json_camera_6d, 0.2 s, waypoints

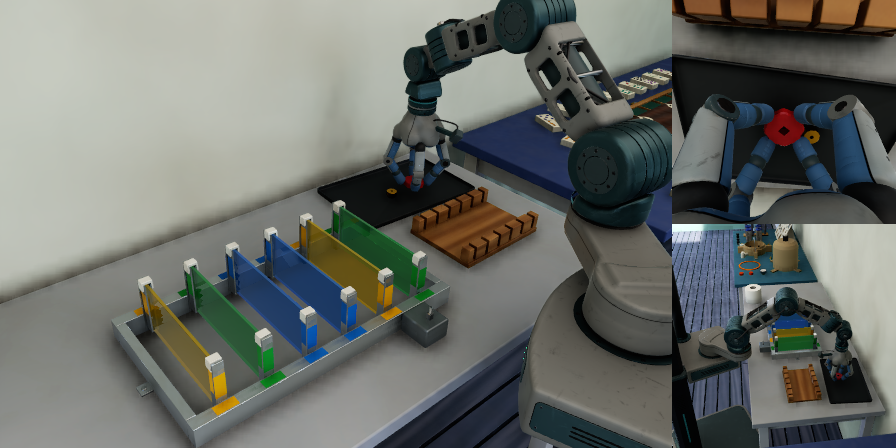R 175 -103 1363, -2 84 54, -100 -4 2, 38, tips 0 -28 156, 28 0 157, 0 29 157, -29 0 157. Base. Camera 692, 2 -84 -54
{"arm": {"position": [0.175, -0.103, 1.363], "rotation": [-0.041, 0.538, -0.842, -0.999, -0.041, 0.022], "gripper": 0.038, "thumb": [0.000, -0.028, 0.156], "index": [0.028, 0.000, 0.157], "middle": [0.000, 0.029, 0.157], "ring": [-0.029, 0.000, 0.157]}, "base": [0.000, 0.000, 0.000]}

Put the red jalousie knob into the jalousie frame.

{"arm": {"position": [0.174, -0.099, 1.315], "rotation": [0.029, 0.539, -0.842, -0.999, -0.004, -0.037], "gripper": 0.023, "thumb": [0.000, -0.002, 0.142], "index": [-0.013, 0.000, 0.131], "middle": [0.000, -0.012, 0.131], "ring": [0.012, 0.000, 0.131]}, "base": [0.000, 0.000, 0.000]}
